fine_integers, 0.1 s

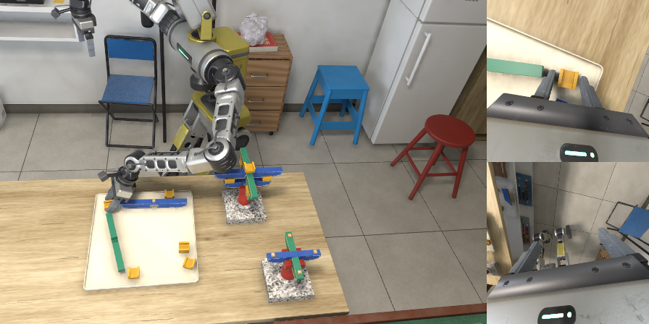R 387 -259 343, 0 0 -100, 0 -100 0, 110. L 518 245 28, 48 -13 -87, -26 -97 0, 47. Base. Camera 751 1262 1204, -44 -58 -69, -84 53 10
38703,-25877,34295,31413,4,-5,11000,51790,24547,2779,29512,-3893,7807,4683,0,0,0

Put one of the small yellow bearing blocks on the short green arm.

38696,-25881,34296,31413,5,-3,11000,51807,24572,2422,29537,-3832,7819,4683,-2,-1,2
